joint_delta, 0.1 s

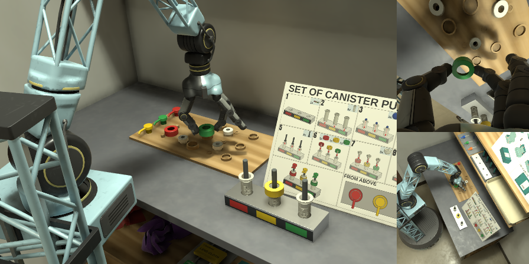R joints 26 20 10 124 -6 35 49, 552 -153 972, 0 0 -100, 49 -87 1, 42, tips 0 -34 176, 30 95 177, 0 32 178, -30 106 172. Torso joints 504. Camera -602 -660 1637, 80 37 -48, 37 -92 -10

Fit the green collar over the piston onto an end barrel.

R544456489542515503455485t500512496i500499500m500482495r500502499
